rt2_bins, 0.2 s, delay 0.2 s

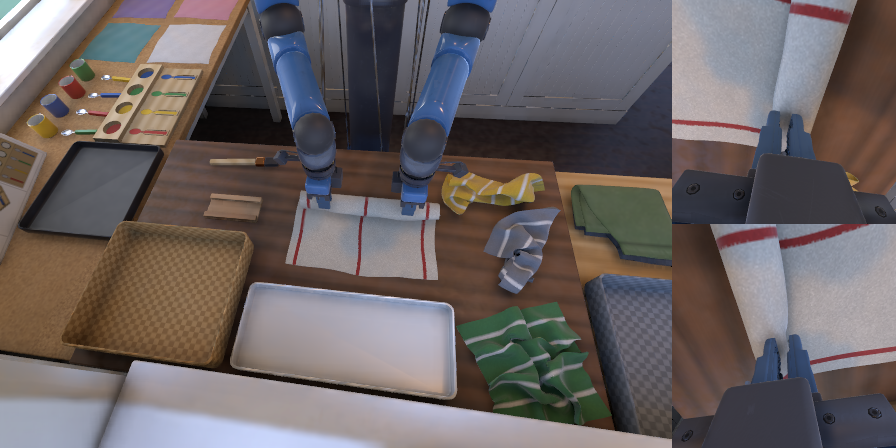R 432 -76 871, 0 0 -100, 100 -1 0, 12. L 434 124 871, 0 0 -100, -100 1 0, 10. Base. Camera 858 51 1540, -47 -12 -87, -13 99 -6

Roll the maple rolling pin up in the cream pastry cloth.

0 133 128 128 128 128 128 223 134 128 128 128 128 128 219 128 128 128
